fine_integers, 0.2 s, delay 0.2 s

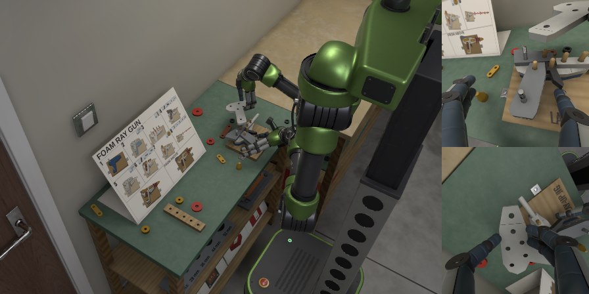R 493 -171 118, -2 2 -100, -84 54 3, 40, tips 0 -32 145, 12 25 147, -12 26 146. L 378 -40 59, 78 26 -57, 11 -95 -28, 126, tips 0 74 146, 12 -73 146, -12 -73 146. Base. Camera -116 1025 1281, 35 -59 -73, -84 -54 3
49328,-17110,11835,14976,-27549,-435,3988,0,-3152,14511,1152,2501,14678,-1151,2590,14626,37806,-3967,5890,-25448,403,-12518,12610,0,7438,14559,1152,-7264,14621,-1151,-7326,14636,0,0,0

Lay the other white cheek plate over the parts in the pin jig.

44568,-11080,10956,22148,-22198,-542,2534,0,-1519,14132,1151,1216,14291,-1151,1403,14267,37806,-3984,5895,-25446,404,-12519,12577,0,7433,14563,1152,-7336,14606,-1152,-7318,14643,-3,-14,-2
